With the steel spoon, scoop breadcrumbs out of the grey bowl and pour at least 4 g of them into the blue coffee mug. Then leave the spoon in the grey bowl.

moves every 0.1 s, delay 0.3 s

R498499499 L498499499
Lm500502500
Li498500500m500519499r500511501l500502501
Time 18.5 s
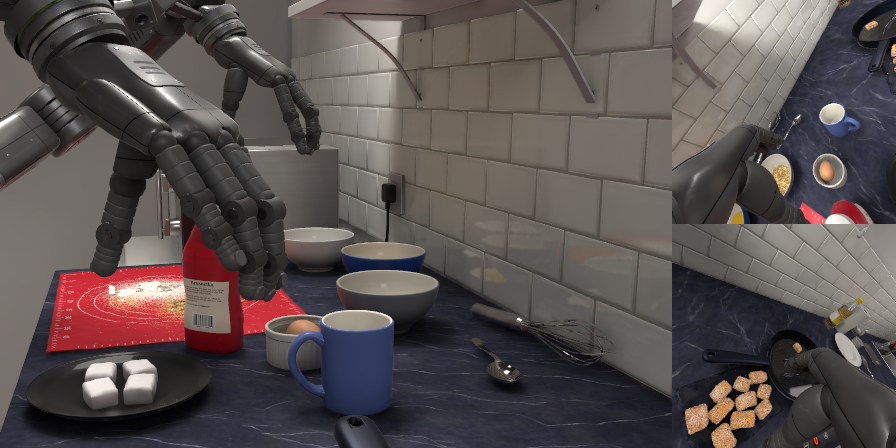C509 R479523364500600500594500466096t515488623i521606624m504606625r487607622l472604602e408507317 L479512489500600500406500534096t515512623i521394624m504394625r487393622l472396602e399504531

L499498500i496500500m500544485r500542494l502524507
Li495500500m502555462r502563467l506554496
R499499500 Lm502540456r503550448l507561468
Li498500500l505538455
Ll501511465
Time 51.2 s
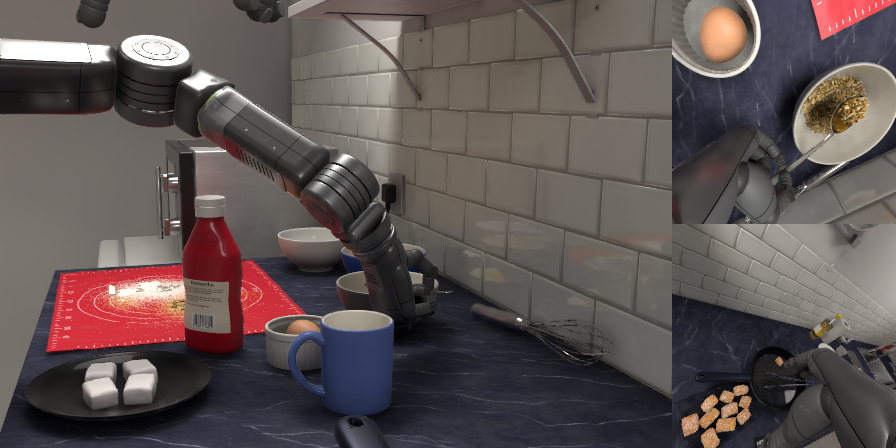C509 R479484364500600500594500466096t515488623i521606624m504606625r487607622l472604602e398458322 L535561491582523553524403504000t519461606i520449607m506455563r490457556l478458551e443491494

L492468475502503501500
L492470474501503500500
L492475472501504500500
L491479469501504501500
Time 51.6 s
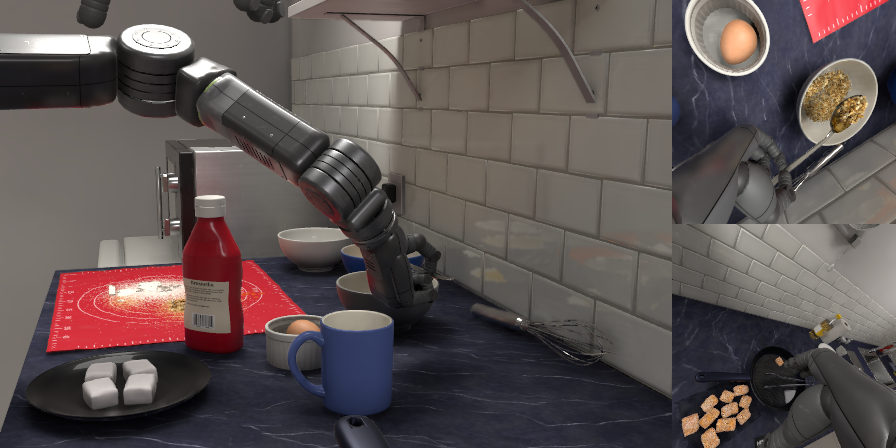C509 R479484364500600500594500466096t515488623i521606624m504606625r487607622l472604602e398458322 L534551483583521551527404497000t519461606i520449607m506455563r490457556l478458551e444486493

L490486464501505501500
L489492460501505500500e506494483
L488497458501505500500i502512495e506495481
L488498458500505500500e506497481
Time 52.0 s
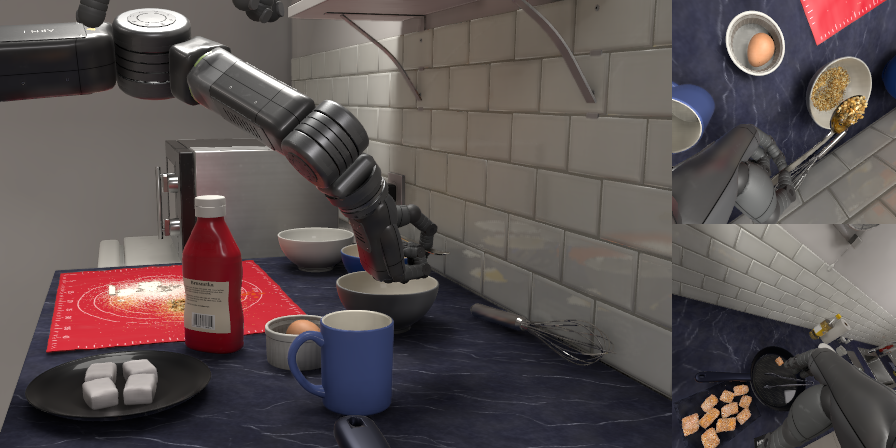C509 R479484364500600500594500466096t515488623i521606624m504606625r487607622l472604602e398458322 L531542472586521547527404494000t519461606i520449607m506455563r490457556l478458551e444482491

L488498458500505500500e506498480
L487499458500506500500
L487499458500506500500
L487499459500506500500
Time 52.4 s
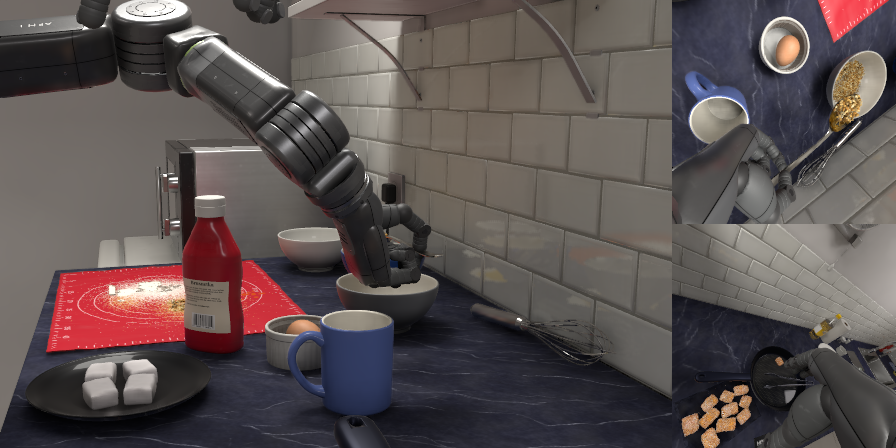C509 R479484364500600500594500466096t515488623i521606624m504606625r487607622l472604602e398458322 L527541455589521541527404492000t519461606i519449607m506455563r490457556l478458551e446480483

L489499460500505500500
L489501462500505500500
L489503465500505500500
L489504467500505500500e503500477
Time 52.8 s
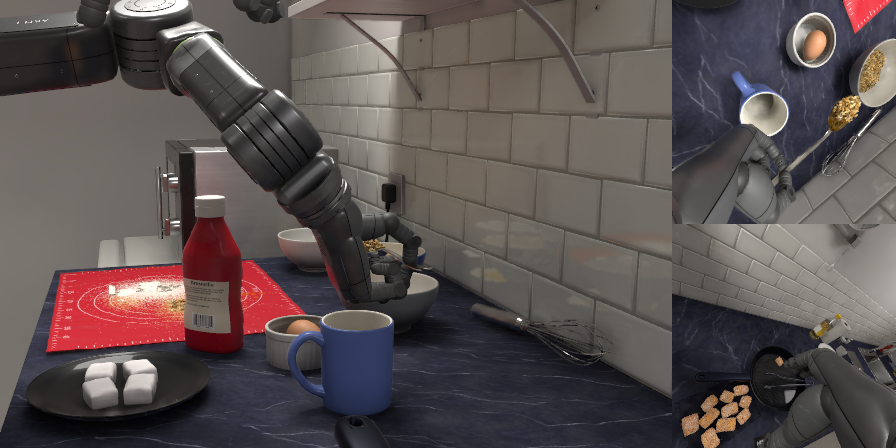C509 R479484364500600500594500466096t515488623i521606624m504606625r487607622l472604602e398458322 L523542438592521534526404490000t519461606i519449607m506455563r490457556l478458551e448481475

L490506469500504500500e502501478
L491506471500504500500
L491507473501504500500
L492505476501504500500
